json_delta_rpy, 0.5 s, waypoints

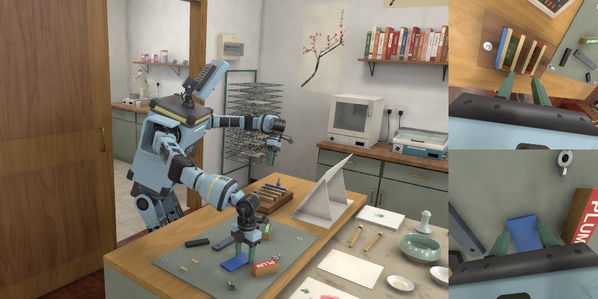R 530 -602 21, 0 0 -100, 84 -54 0, 53. L 534 27 204, -5 -31 -95, -20 -93 32, 36. Base. Camera 717 -1746 742, -23 94 -26, 97 25 4

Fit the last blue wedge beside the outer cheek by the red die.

{"right": {"position": {"x": -0.1, "y": -0.4, "z": 37.5}, "grip": 0.41}, "left": {"position": {"x": -40.8, "y": -37.4, "z": 89.4}, "rotation": {"roll": -24.9, "pitch": 6.1, "yaw": 10.7}}}
